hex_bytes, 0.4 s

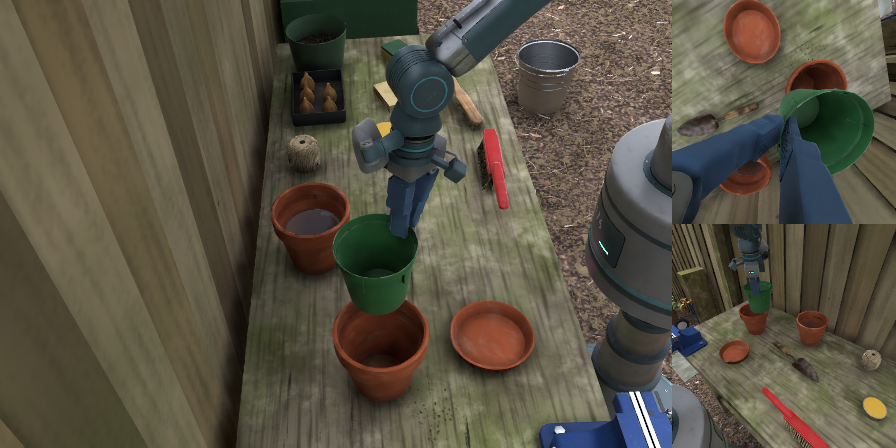R 53 733 722, -10 99 -10, -70 -14 -70, 3. Camera 1895, -5 71 71, 100 7 0

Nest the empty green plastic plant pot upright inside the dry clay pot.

9C19B78EA800800800FEC
